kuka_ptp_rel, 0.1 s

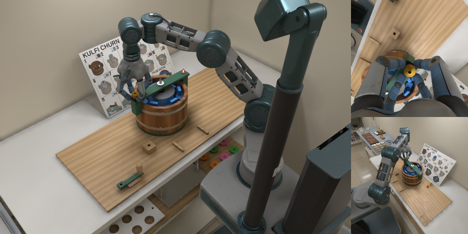R joints 42 -76 37 52 -33 90 72, 542 187 213, 0 0 -100, 100 -6 0, 35, tips 0 -27 157, 27 0 157, 0 27 157, -27 0 157. Torso joints 579. Base. Camera -372 686 1039, 59 -44 -68, -60 -80 0

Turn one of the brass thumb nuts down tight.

PTP_REL {A1 -0.96, A2 1.72, A3 0.11, A4 -0.25, A5 -5.18, A6 -0.06, A7 -7.87}
GRIP(36.8)
